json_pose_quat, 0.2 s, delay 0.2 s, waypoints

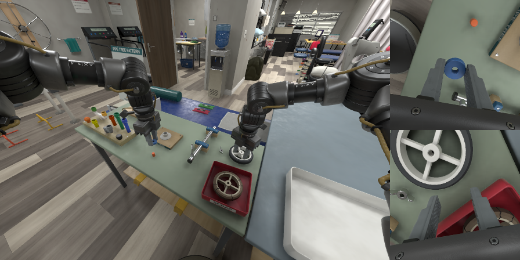R 529 -238 84, -1 0 -100, -82 -57 1, 42. L 558 158 157, 0 0 -100, 94 -35 0, 28. Base. Head -3 39. Camera 136 -4 551, 78 -4 -63, -5 -100 0
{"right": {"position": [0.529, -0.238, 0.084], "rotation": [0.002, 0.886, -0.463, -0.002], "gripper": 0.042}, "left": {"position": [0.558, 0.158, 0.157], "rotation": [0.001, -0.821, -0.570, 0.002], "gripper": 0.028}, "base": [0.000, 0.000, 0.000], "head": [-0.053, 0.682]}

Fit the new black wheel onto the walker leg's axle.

{"right": {"position": [0.579, -0.273, 0.069], "rotation": [0.002, 0.923, -0.384, 0.004]}, "left": {"position": [0.558, 0.157, 0.156], "gripper": 0.000}, "base": [0.000, 0.000, -0.001]}
